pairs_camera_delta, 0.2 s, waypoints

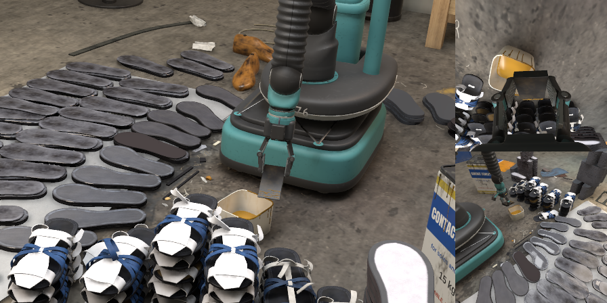R 117 43 1897, -10 94 33, 98 15 -14, 53. Camera 1044, 6 -89 -44

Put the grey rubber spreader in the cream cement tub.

position x=-17 y=-5 z=-9 rotation rx=+3.9 ry=+8.6 rz=+2.3 grip=-9
